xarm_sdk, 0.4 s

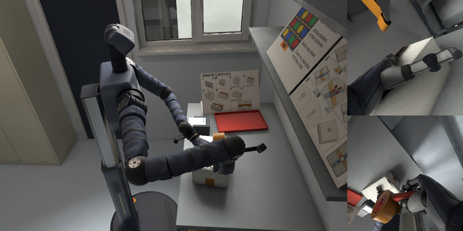R 383 -465 369, 11 90 -42, -12 -41 -91, 16, tips 16 31 124, 25 61 125, 6 62 124, -12 49 114, -16 26 75. L 414 -180 66, 22 -34 -91, -47 79 -40, 96, tips 123 -4 33, 26 -137 104, 4 -161 91, -20 -154 83, -29 -98 105. Base. Camera 86 -1143 1095, 14 81 -57, 97 -22 -8
right.set_servo_cartesian([383.1, -464.7, 368.9, -114.7, 3.6, -8.4])
right.set_gripper_position(138)
right.move_thumb(16.1, 31.2, 124.2)
right.move_index(25.1, 61.3, 125.3)
right.move_middle(5.7, 62.3, 124.1)
right.move_ring(-12.3, 49.4, 114.2)
right.move_little(-15.6, 25.5, 74.8)
left.set_servo_cartesian([414.3, -180.3, 65.9, -156.2, 1.1, -148.8])
left.set_gripper_position(850)
left.move_thumb(122.6, -3.8, 33.1)
left.move_index(26.0, -137.1, 104.2)
left.move_middle(4.2, -161.1, 90.7)
left.move_ring(-19.6, -154.5, 83.4)
left.move_little(-28.6, -97.9, 105.3)
base.move(0.0, 0.0, 0.0)

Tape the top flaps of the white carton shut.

right.set_servo_cartesian([390.5, -459.6, 368.0, -114.3, 3.7, -7.1])
right.set_gripper_position(5)
right.move_thumb(21.0, 73.4, 101.4)
right.move_index(19.7, 37.8, 114.3)
right.move_middle(5.2, 48.3, 119.0)
right.move_ring(-12.0, 48.0, 113.4)
right.move_little(-13.2, 25.7, 73.0)
left.set_servo_cartesian([416.1, -178.9, 53.8, -159.0, 0.1, -148.8])
left.move_thumb(122.6, -3.7, 33.0)
left.move_index(20.9, -139.0, 101.0)
left.move_middle(7.5, -156.8, 96.8)
left.move_ring(-14.4, -149.7, 90.9)
left.move_little(-29.6, -101.6, 103.0)
